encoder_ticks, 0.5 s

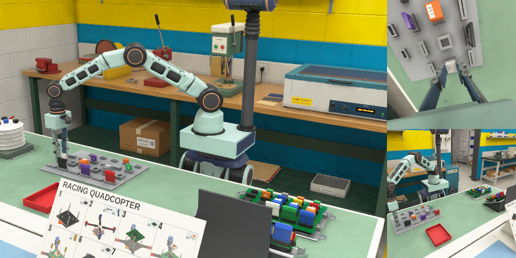R joints 52 53 0 65 0 61 -143, 416 -501 50, 0 0 -100, 100 1 0, 27. Torso joints 371. Base. Camera 1628 828 744, -83 -47 -32, -50 87 2
2641,2656,2042,2791,2053,2747,418,27,371,0,0,2048

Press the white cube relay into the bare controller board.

2622,2544,2048,2869,2048,2780,442,0,371,0,0,2048
